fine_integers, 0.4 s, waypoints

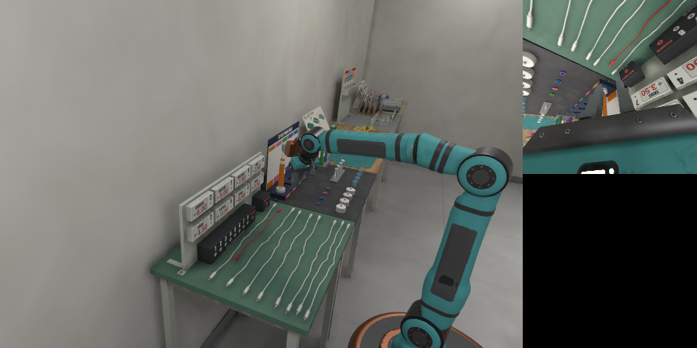R 586 -317 211, 27 -33 -90, 79 62 1, 24. Base. Camera 470 1011 795, 18 -90 -39, -97 -22 5
58634,-31667,21139,11987,24521,-2613,2405,0,0,0

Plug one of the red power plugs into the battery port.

59578,-37279,13521,15503,20660,-5111,2405,15,-16,0
